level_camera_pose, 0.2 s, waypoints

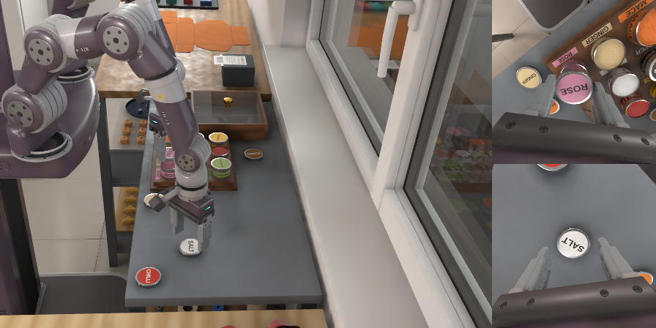R -73 850 980, -1 100 1, -77 -1 64, 70. L -150 797 1250, 0 100 0, 63 0 77, 54. Base. Camera 893, 3 55 83, 100 -6 0
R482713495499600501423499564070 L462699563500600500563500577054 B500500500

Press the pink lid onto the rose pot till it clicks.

R482717495 L462703563500600500563500577044
